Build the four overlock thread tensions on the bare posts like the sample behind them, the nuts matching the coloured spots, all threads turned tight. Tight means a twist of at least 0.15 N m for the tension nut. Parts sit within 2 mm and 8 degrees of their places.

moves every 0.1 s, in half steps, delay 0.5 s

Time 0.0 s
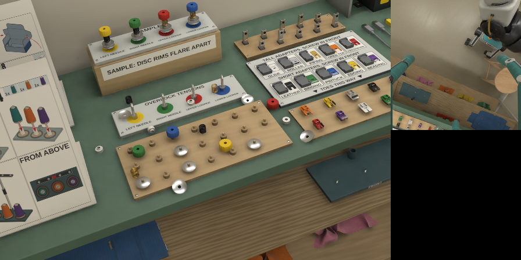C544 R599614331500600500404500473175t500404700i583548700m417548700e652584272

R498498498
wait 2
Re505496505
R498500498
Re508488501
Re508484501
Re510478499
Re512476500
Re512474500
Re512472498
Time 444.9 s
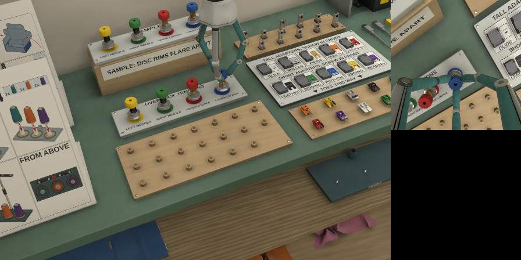C544 R500669467500600500567500426021t500483698i514508699m486509699e567545432

R502496500502638500500
R502496500500620500500
R502496500500600500500
R504496501500584500500
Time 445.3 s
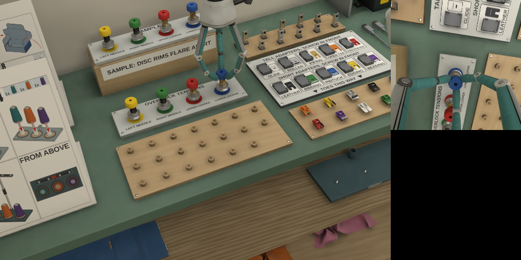C544 R500669467500600499490499401020t500483698i514508699m486509699e561539429

R504496499500578500500t500517495i477488491m520481490
R504496499502576500500t500520494i474487489m522479489
R504496499502576500500t500521493i472486488m523478488
R504496499500576500500
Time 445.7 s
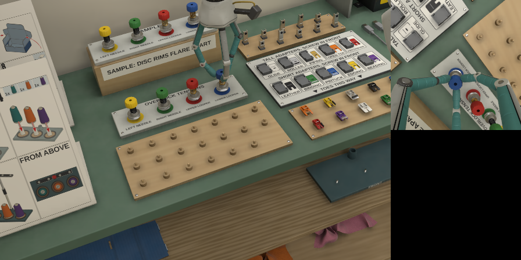C544 R500669467500600500422500438020t500482698i515507699m487509699e554535426

R504496499500572500500i472487488
R504496499500550500500
hold
Ri471489488m521477488
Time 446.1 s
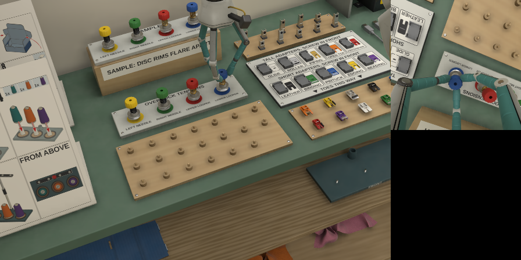C544 R500669468500600500402500482021t500482699i515507699m487509699e549532423

hold
R504496497500502502500m520476488
hold
hold
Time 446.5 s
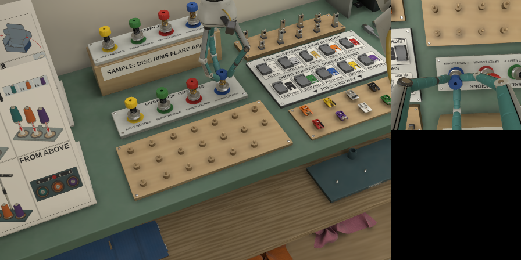C544 R500669468500600500403500522020t500482699i516506699m488509699e544530420

Ri470489488m520475488
R502496496500510500500
R502496496500526500500e489510505
R502496496500540500500
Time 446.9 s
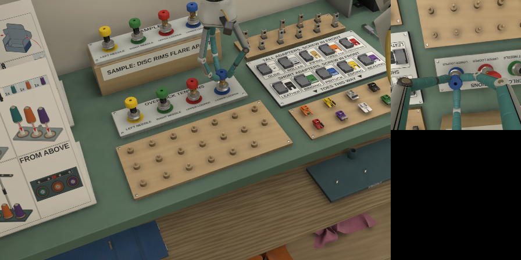C544 R500669468500600500403500526020t500482699i515506699m488509699e543530420

R504496497500548500500i471490488m520474487
R502496496500550500500
R502496496500552500500
R502496496500552500500
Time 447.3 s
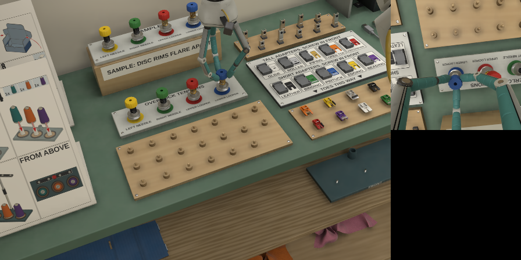C544 R500669468500600500404500527020t500482699i515507699m487509699e544529420

R502496496500552500500
R502496498500498500500
hold
Ri469491488m520474487
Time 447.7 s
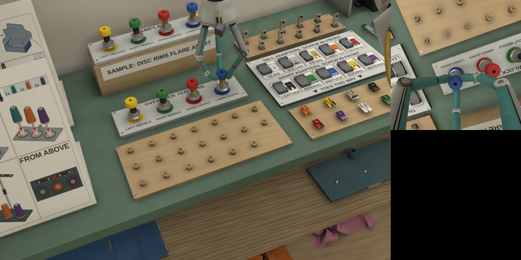C544 R500669468500600500413500550020t500482699i515507699m487508699e541529419

hold
hold
Rt501519493i474490489m522482489
Rt500509497i488496496m509490496
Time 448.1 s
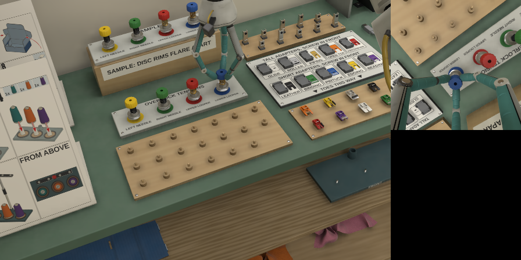C544 R500669468500600500427500568020t500482699i515506699m487508699e538528417

Rt500499500i500500501m499500500
Rt500499500i501501500m499500500
Rt500499500i501501500m498500500
Rt500498500i501501499m498500500
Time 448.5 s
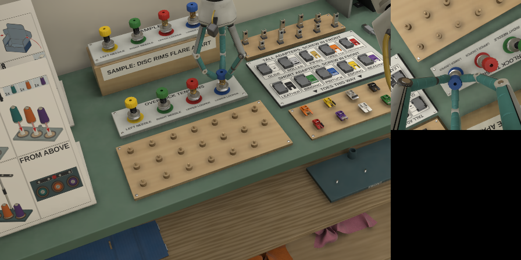C544 R500669468500600500421500561020t500482699i514507699m486507699e539528418

Rt500496500i502502500m497501500
Rt500490500i509506500m491506500
Rt500486500i513509500m487509500
Ri511507500m489508500
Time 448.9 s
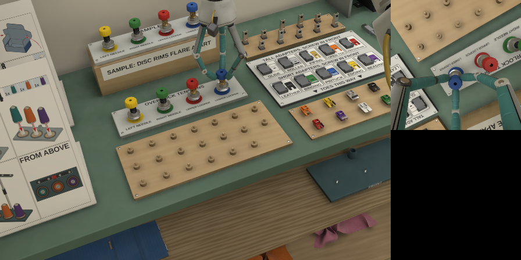C544 R500669468500600500421500561025t500480699i517508700m484508699e539528418

Ri506504500
hold
Rt500500501
R502494496
R502488496
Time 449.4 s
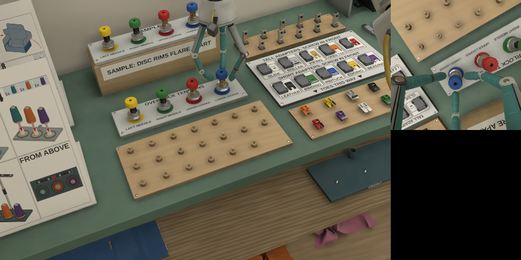C544 R500669468500600500421500561046t500469699i525514700m475514699e539528418

R502468488500496500500
R499446476500488500500
R498432455500478500500
R494430435500468500500
R494436423500464500500
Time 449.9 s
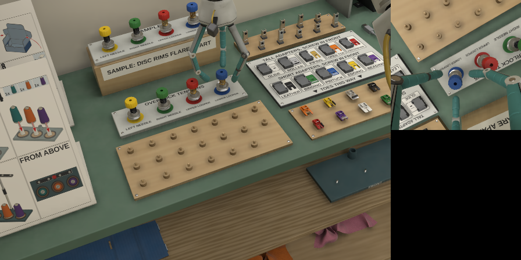C544 R500669468500600500421500561059t500464700i531518700m469518699e539528418

R492442418500460500500
R492454420500462500500
R493468427500464500500e520478482
R497482447500474500500e515492494
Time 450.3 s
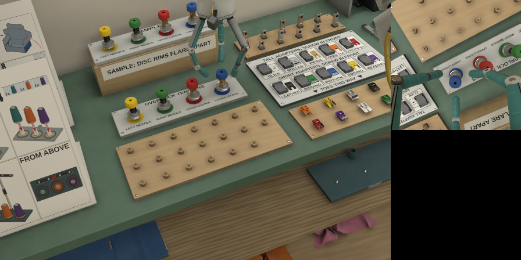C544 R500662465500600500418500557059t500464700i531518700m469518699e540523414

R498492471e507502505
Re499508508
R501498496498498500500
hold
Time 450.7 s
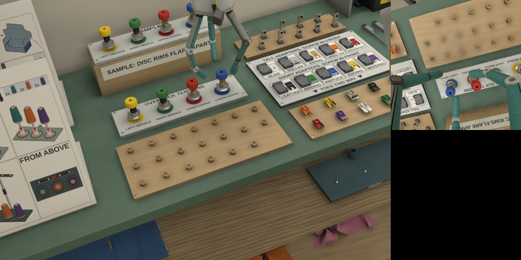C544 R498652451500600501407500537059t500464700i531518700m469518699e544513405

hold
hold
hold
hold
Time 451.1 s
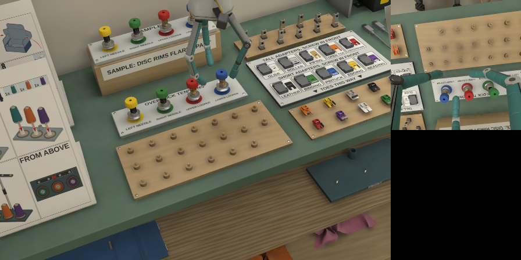C544 R497650445500600501404500526059t500464700i531518700m469518699e546511403

hold
hold
hold
hold
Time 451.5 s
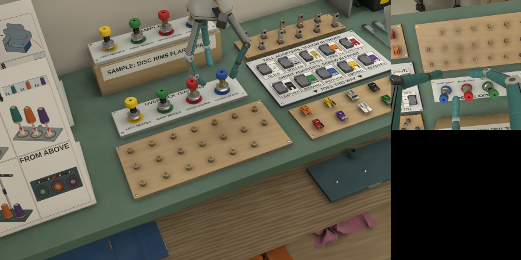C544 R497650445500600500403500526059t500464700i531518700m469518699e546511403

hold
hold
hold
hold
